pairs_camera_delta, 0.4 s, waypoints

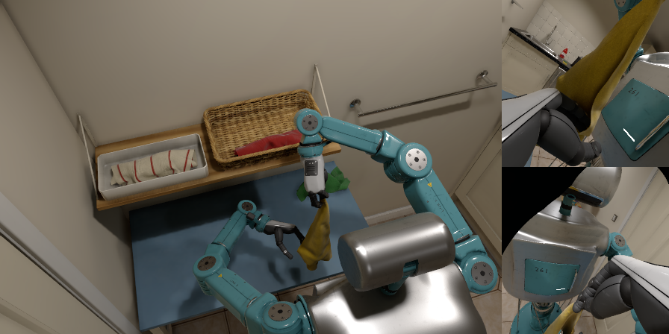R 200 89 1028, 36 64 68, -27 77 -58, 0, tips 9 49 121, 19 34 118, 2 55 129. L 145 281 1227, 34 82 -47, -94 28 -18, 26, tips 15 -27 124, 21 -68 125, 4 -69 125. Base. Camera 1386, -3 -61 -79

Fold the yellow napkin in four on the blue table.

R: position x=+0 y=+0 z=+0 thumb thumb_x=+11 thumb_y=+30 thumb_z=-18 index index_x=-1 index_y=-10 index_z=-6 middle middle_x=+3 middle_y=-21 middle_z=-11 | L: position x=+5 y=-1 z=+1 grip=-12 thumb thumb_x=+0 thumb_y=-5 thumb_z=+0 index index_x=+0 index_y=+6 index_z=+0 middle middle_x=+0 middle_y=+7 middle_z=+0 | base forward=+0 left=+0 turn_left=+0.0
